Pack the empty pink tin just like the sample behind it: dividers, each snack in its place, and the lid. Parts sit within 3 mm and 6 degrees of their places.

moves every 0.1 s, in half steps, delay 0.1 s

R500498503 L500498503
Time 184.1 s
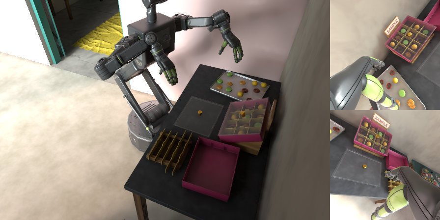C544 R502705528499600500570501428096t515488623i521606624m504606625r487607622l472604602e418689528 L589694561500600501431499572096t515512623i521394624m504394625r487393622l472396602e589679644

hold
Li501500500r500511501l500502501
Li502500500m501500500r500542494l502524507
Li502500500m502500500r502563467l506554496
Lr503551448l507561468
Lr502523457l505538455
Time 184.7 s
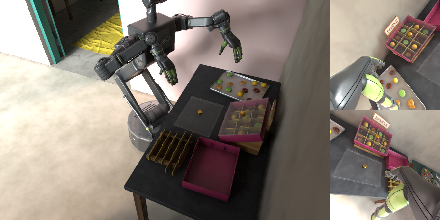C544 R502705528499600500570501428096t515488623i521606624m504606625r487607622l472604602e418689528 L589694561500600501431499572096t515512623i523395624m505394625r488438613l474423609e589679644

Ll501510465
Ll500499484
Lr500500498
Lr500499496l501500497 B500499500
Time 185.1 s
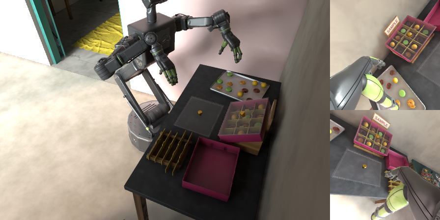C544 R502705528499600500570501428096t515488623i521606624m504606625r487607622l472604602e418689528 L589694561500600501431499572096t515512623i523394624m506394625r490461570l478461562e589679644

B502495500
Lr500500498 B503489500
Lr500500499 B505483500
B506478500
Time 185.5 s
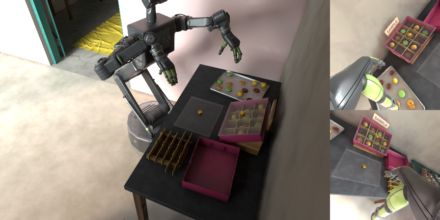C544 R502704527499600500570501428096t515488623i521606624m504606625r487607622l472604602e417689526 L588694559499600501431499572096t515512623i523394624m506394625r490460567l479461560e588679642

B508472500
B509467499
B510463499
B512459500
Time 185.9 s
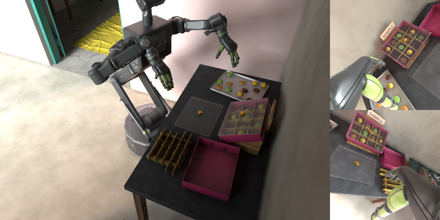C544 R494705514499600500569501428096t515488623i521606624m504606625r487607622l472604602e408689511 L580694546500600501431499572096t515512623i523394624m506394625r490460567l479461560e580679628

B513455500
B514452499
B515448499
B516444500
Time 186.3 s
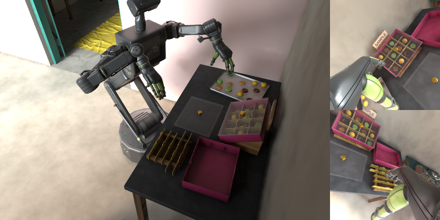C544 R483705495499600500569501428096t515488623i521606624m504606625r487607622l472604602e396689492 L569694528500600501431499572096t515512623i523394624m506394625r490460567l479461560e568679608

B516442500
B516440499
B517438499
B518437500
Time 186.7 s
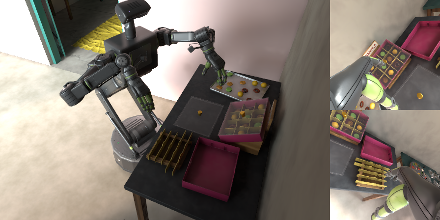C544 R470705475499600500569501428096t515488623i521606624m504606625r487607622l472604602e386689475 L557694507500600501431499572096t515512623i523394624m506394625r490460567l479461560e558679590

B518436500
B519435499
B519435499
B518436499
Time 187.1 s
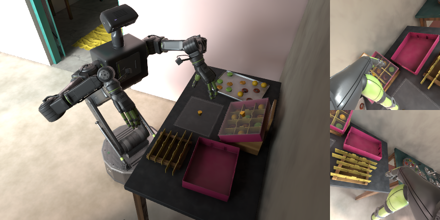C544 R455705450499600500569501428096t515488623i521606624m504606625r487607622l472604602e370689449 L542694482500600501431499572096t515512623i523394624m506394625r490460567l479461560e543679565

B517437500
B518438500
B517440499
B516442499
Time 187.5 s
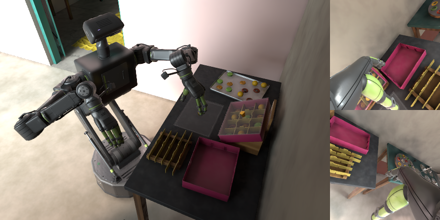C544 R438705421499600500569501428096t515488623i521606624m504606625r487607622l472604602e352689418 L524694453500600501431499572096t515512623i523394624m506394625r490460567l479461560e524679534

B515446500
B515449500
B514452499
B512456499
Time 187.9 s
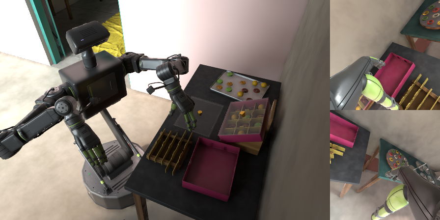C544 R425705400499600500569501428096t515488623i521606624m504606625r487607622l472604602e339689398 L512694431500600501431499573096t515512623i523394624m506394625r490460567l479461560e512679513

B511460500
B510465500
B509470500
B507474500
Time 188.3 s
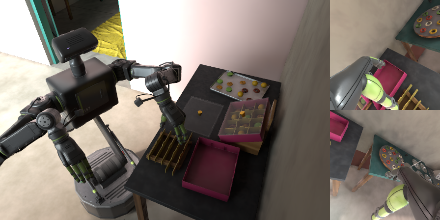C544 R415705384499600501569501427096t515488623i521606624m504606625r487607622l472604602e331689383 L502694416500600501431499573096t515512623i523394624m506394625r490460567l479461560e503679499

B506479500
B504485499
B503491499
hold
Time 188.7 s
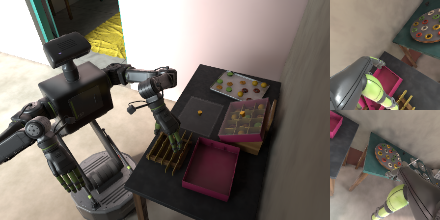C544 R411705377499600501569501427096t515488623i521606624m504606625r487607622l472604602e326689377 L497694408500600501431499573096t515512623i523394624m506394625r490460567l479461560e499679492

hold
hold
hold
hold
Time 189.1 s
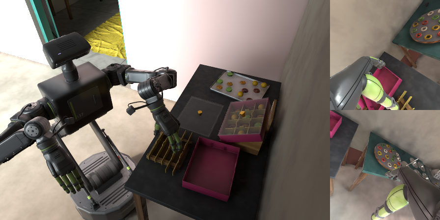C544 R411704377499600500569501427096t515488623i521606624m504606625r487607622l472604602e326689377 L498694409500600501431499573096t515512623i523394624m506394625r490460567l479461560e499679492

hold
hold
hold
hold
